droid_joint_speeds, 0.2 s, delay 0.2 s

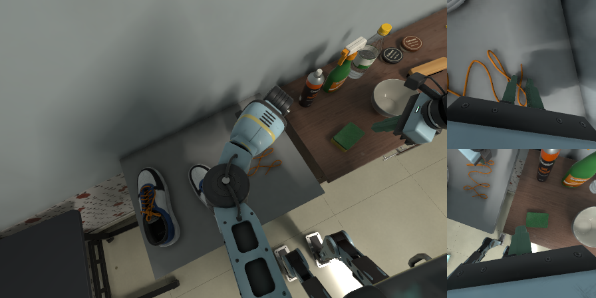R joints 108 56 -77 139 -102 82 47, 398 -169 200, 32 23 -92, 57 -82 0, 0. L joints 102 6 -100 59 -115 90 127, 607 119 16, 15 41 -90, 94 -35 0, 20. Torso joints 440. Base. Camera 301 241 744, 35 -2 -94, -36 -93 -11

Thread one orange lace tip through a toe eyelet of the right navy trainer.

[0.00, 0.00, 0.00, 0.00, 0.00, 0.00, 0.00, 1.00, 0.00, 0.00, 0.00, -0.01, 0.00, 0.00, 0.00, 0.82, 0.000, 0.000, 0.000, 0.00]
